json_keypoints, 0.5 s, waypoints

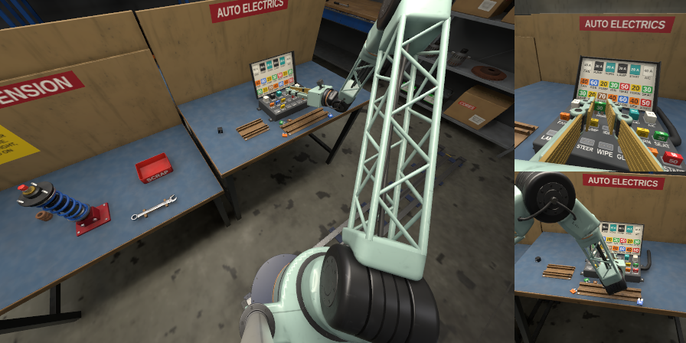R 1052 -101 995, 76 60 -24, 60 -80 -6, 28. Base. Camera 51 203 1585, 57 -5 -82, -9 -100 0
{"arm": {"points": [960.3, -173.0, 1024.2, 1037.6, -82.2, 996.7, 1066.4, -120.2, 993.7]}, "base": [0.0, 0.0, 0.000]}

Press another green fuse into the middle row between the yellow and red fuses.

{"arm": {"points": [968.5, -171.7, 965.5, 1063.9, -99.5, 944.6, 1081.7, -133.0, 944.5]}, "base": [0.1, -0.1, 0.000]}
